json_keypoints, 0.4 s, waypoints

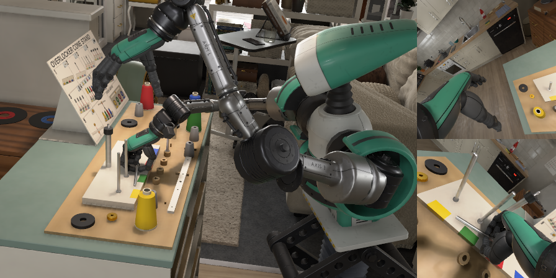R 555 -195 887, 0 0 -100, 100 -9 0, 0, tips 17 35 107, 19 56 108, 7 43 74, -10 40 66, -22 39 59. L 584 121 1252, 0 0 -100, -100 0 0, 96, tips 15 12 123, 21 -106 124, 4 -106 125, -13 -107 122, -28 -104 102. Base. Camera 602 1126 1627, -17 -89 -43, -99 15 8
{"right": {"points": [554.6, -195.8, 1006.7, 545.0, -194.5, 886.7, 564.9, -196.4, 886.7], "thumb": [17.5, 35.5, 106.6], "index": [18.6, 55.7, 107.6], "middle": [6.6, 43.5, 74.1], "ring": [-9.8, 40.3, 65.9], "little": [-21.6, 39.3, 59.2]}, "left": {"points": [583.7, 121.2, 1371.7, 525.9, 120.9, 1251.6, 641.9, 121.0, 1251.7], "thumb": [15.1, 12.0, 123.1], "index": [21.1, -105.6, 124.2], "middle": [4.0, -106.2, 125.3], "ring": [-12.5, -106.9, 121.5], "little": [-28.1, -104.4, 102.2]}, "base": [0.0, 0.0, 0.000]}

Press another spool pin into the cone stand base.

{"right": {"points": [553.8, -200.0, 1010.6, 543.8, -198.7, 890.6, 564.0, -200.6, 890.6], "thumb": [18.5, 42.9, 101.2], "index": [19.7, 48.9, 103.2], "middle": [6.6, 43.5, 69.9], "ring": [-9.8, 40.4, 61.8], "little": [-20.6, 39.3, 56.2]}, "left": {"points": [584.0, 121.0, 1371.6, 526.2, 120.7, 1251.5, 642.2, 120.8, 1251.7]}, "base": [-0.1, 0.0, 0.000]}
